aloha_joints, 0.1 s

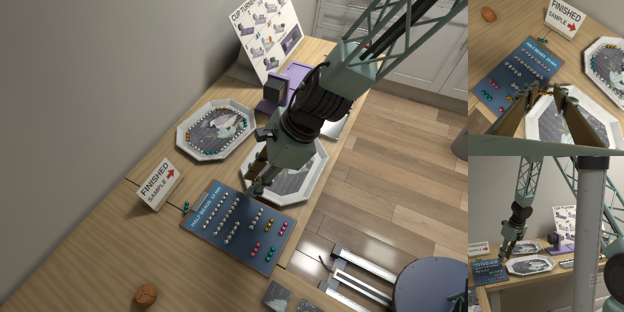R joints -9 42 113 -101 -10 81, 848 183 75, 36 22 -91, 52 -86 -1, 42. Torso joints 157. Camera 651 550 756, 34 -50 -80, -87 -50 -6
[-0.154, 0.732, 1.976, -1.757, -0.168, 1.406, 0.24, 0.157]

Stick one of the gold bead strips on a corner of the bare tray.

[-0.072, 0.754, 1.953, -1.709, -0.260, 1.174, 0.19, 0.157]
